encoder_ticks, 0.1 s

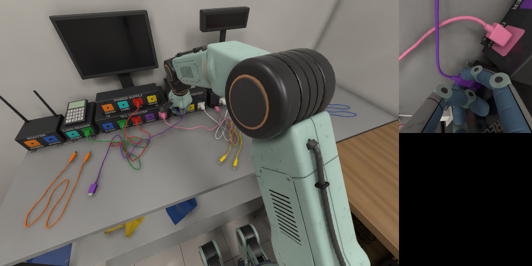R joints -8 21 78 -9 48 14, 639 66 41, 35 -3 -94, 94 -2 35, 21, tips 0 24 107, 14 -8 142, -13 -7 142. Torso joints 48. Base. Head -21 47. Camera 87 182 491, 64 -24 -73, -35 -94 0
1954,2288,2934,1947,2592,2205,21,0,24,107,14,-8,142,-13,-7,142,48,0,0,2048,1813,2582

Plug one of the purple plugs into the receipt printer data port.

1956,2313,2884,1961,2657,2193,5,0,25,108,-10,-1,132,11,-2,131,48,0,0,2048,1814,2583
